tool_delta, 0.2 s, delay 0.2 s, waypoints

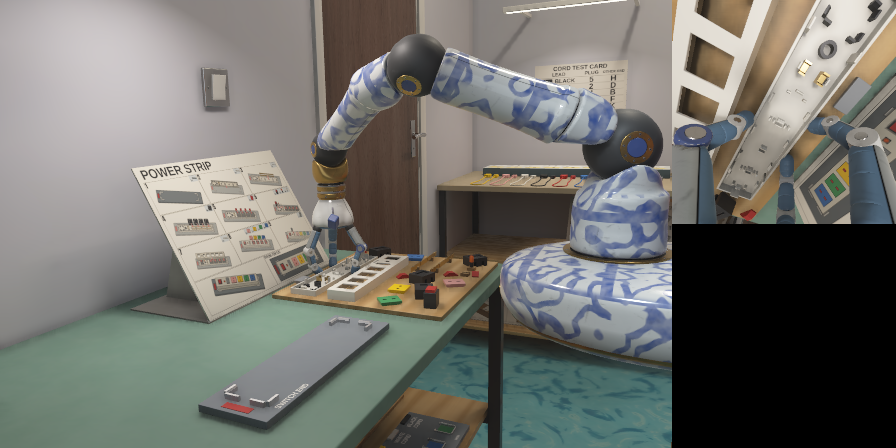R -15 324 1218, 1 100 0, -88 1 48, 62, tips 0 -46 146, 29 21 145, -29 21 145. Base. Camera 348, -1 19 98, 100 4 0

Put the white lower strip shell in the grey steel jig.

R500500466500500499487t500512498i503491500m497491499 B499500500
